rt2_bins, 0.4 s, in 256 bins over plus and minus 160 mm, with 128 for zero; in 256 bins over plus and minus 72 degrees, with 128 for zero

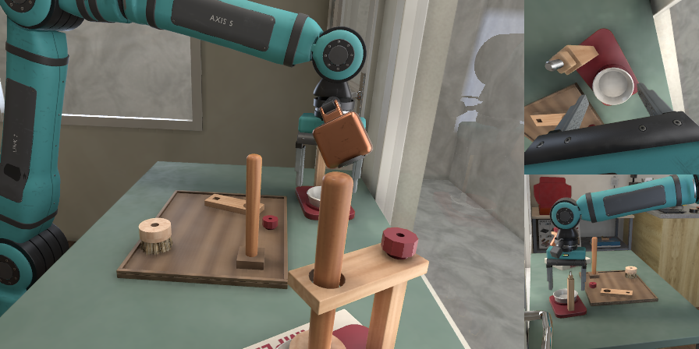R 753 -76 59, 0 0 -100, 99 -14 0, 88. Camera 695 -722 299, -9 94 -34, 99 11 4

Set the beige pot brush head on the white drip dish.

0 73 86 164 128 128 129 115
